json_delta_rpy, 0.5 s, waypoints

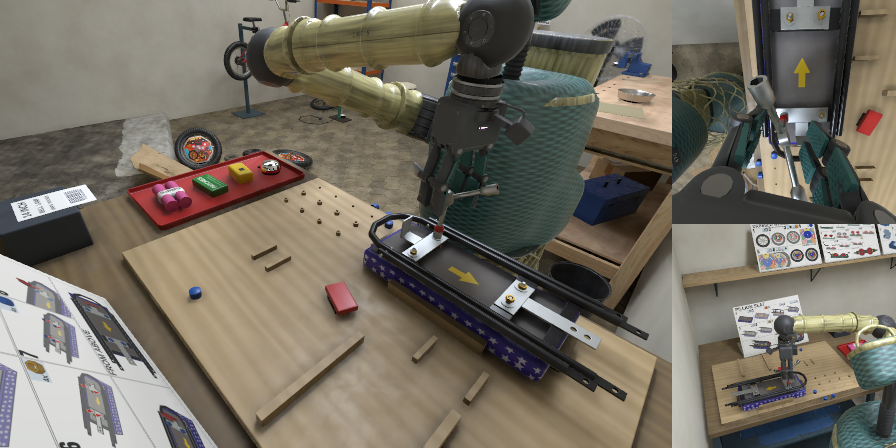R 526 179 153, 0 -1 -100, 97 -25 0, 54. Camera 978 428 415, -55 -62 -56, -77 64 5

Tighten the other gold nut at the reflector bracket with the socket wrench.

{"arm": {"position": {"x": -0.1, "y": -1.5, "z": -0.3}, "rotation": {"roll": 0.2, "pitch": -0.4, "yaw": -54.7}, "grip": 0.08}}
